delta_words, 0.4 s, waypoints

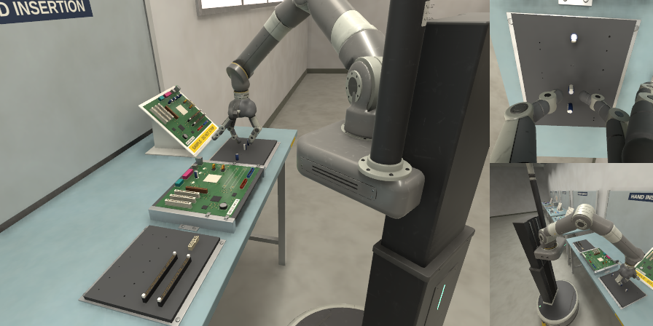R -32 511 1242, 0 100 0, -95 0 32, 28, tips 0 -27 176, 30 122 160, 0 24 178, -30 124 157. Base. Camera 575, -3 45 89, 100 6 0

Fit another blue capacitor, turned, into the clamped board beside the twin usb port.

R down 12 close 8t500503499i500502498m500496499r500501500 B500500500
